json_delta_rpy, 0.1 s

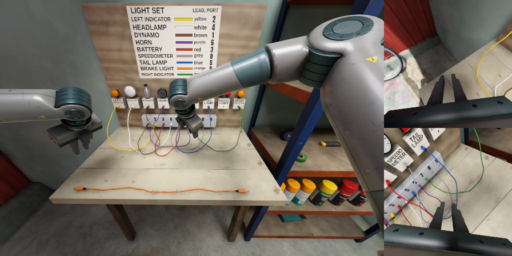R 651 -10 119, 50 -16 -85, -75 -57 -33, 22. L 546 442 115, 27 50 -82, 88 -47 1, 22. Base. Camera 145 2 448, 86 -1 -51, -1 -100 0

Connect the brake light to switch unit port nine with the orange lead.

{"right": {"position": {"x": -18.1, "y": -16.9, "z": -3.5}, "rotation": {"roll": -1.5, "pitch": 1.3, "yaw": -3.3}}, "left": {"position": {"x": -15.8, "y": -4.9, "z": -6.6}, "rotation": {"roll": -0.2, "pitch": 0.0, "yaw": 4.0}}}
